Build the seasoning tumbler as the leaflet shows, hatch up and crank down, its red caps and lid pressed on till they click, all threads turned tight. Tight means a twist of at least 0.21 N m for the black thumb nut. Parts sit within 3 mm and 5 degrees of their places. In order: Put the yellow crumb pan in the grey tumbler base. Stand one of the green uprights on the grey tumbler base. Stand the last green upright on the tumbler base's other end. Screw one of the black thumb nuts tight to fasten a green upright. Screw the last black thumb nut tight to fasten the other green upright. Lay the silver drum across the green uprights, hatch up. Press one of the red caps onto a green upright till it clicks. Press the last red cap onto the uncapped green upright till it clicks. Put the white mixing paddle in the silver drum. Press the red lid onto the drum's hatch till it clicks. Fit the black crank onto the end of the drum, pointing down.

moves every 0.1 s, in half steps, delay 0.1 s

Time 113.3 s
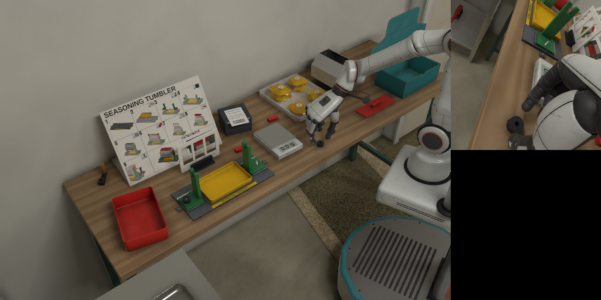C541 R578792600501600500407501462025t521534676i521599678m509562605r486557593l469555584e668667560

R500520498
R502510498
hold
hold
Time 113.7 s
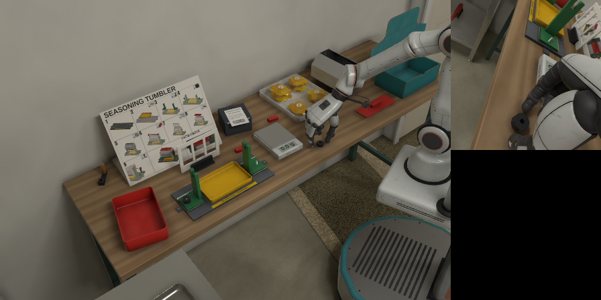C541 R578795600500600500407500462025t521534676i521599678m509562605r486557593l469555584e667667562

hold
Rt500502500i500497500
R499504496
R499508496t501507499i501493499m500500497r500500497l501501498
R500508498t500501500i500499500m499500500r499500500l501500500
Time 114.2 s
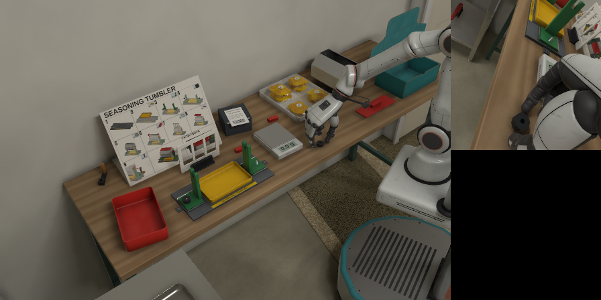C541 R577796600500600500407500462021t521537676i522596678m509562605r486557593l470556584e666667562

R502500498t500504499i500495499m500500499r500500499l500500499
Rt501507498i501491498m500500496r500501496l500500497
Rt501510498i501488498r500500496l501501496
Rt501508498i501492498m500500495r500500496l501501496
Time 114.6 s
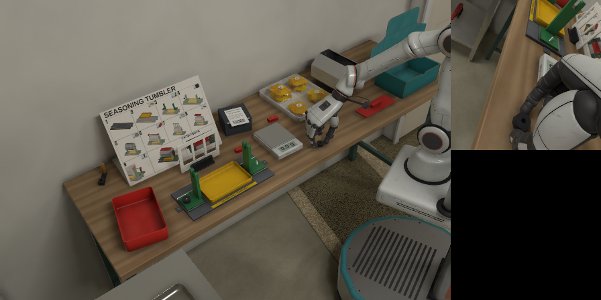C541 R578796600500600500407500462012t522542675i523590677m509562601r486558590l470556582e667667562

Rt500507499i500493499m500500496r500500496l501501497
Rt500507499m500500496r500501496l501501497
Rt499494502i499507502m500500504r500500503l500499503
Rt499495501i499505501m500500509r500499508l500498507
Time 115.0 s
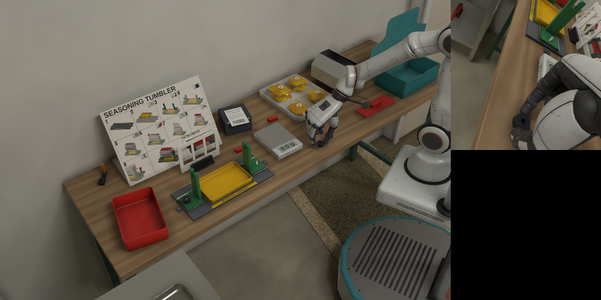C541 R578796600500600500407500462011t522543676i522589677m509562597r486558586l470557578e667667562

R500500498t500502500i500498500m500500507r500500506l500499506
Rt500510498i501489498m500501499r499501499l500501499
Rt501513497i502487496m500500495r500500496l501501496
Ri501490497r500500496
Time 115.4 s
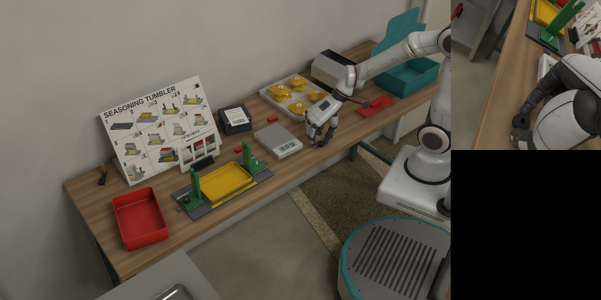C541 R577796601500600500407500462010t522543676i522588677m509562601r486558590l470556581e666667562

Rt500511498i501490497m500500496r500500496l501501497
Rt501511498m500500496r500501496l501501497
Rm500500496r500501496l500501497
Rm500500496r500501496l500501497
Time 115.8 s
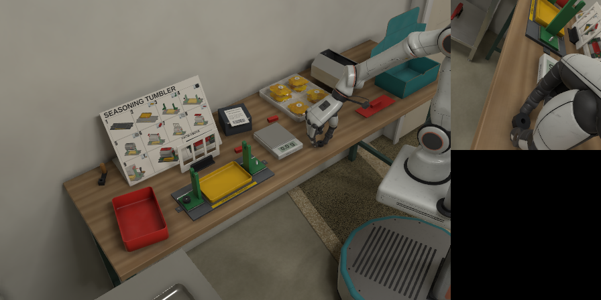C541 R577796601500600500407500462010t522544676i522588677m509562597r486558586l470557578e667667562

Rm500500496r499501496l500501497
R499488496t500510497m500500496r499501496l500501497
R499472496500502500500m500501496r499501497l500501497
R495456495500506500500
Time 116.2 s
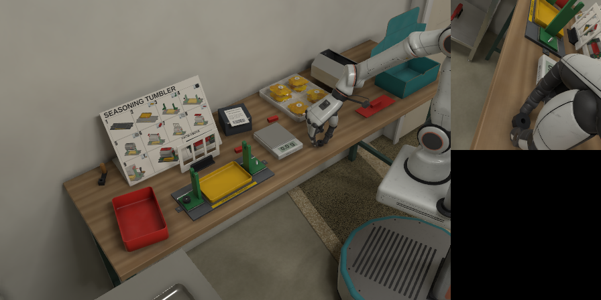C541 R577794600500600500407500463010t522544676i522588677m510562592r486559581l469559574e667667562

R487446494500512500500m500502498r500502499
R470444486500520500500
R449450476500528500500
R436464472500530500500
